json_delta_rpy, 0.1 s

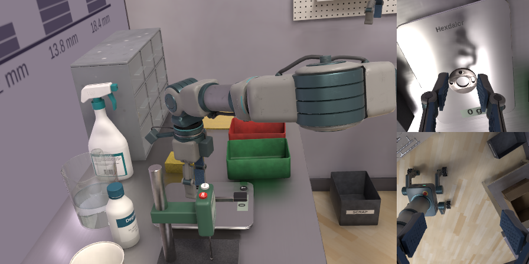R 375 -408 246, 0 0 -100, 0 -100 0, 96. L 494 491 65, 0 -1 -100, 21 -98 1, 39. Base. Camera 0 1061 574, 57 -69 -44, -80 -59 -10

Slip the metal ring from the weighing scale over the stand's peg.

{"left": {"position": {"x": 1.2, "y": -9.0, "z": 13.1}, "grip": 0.31}}
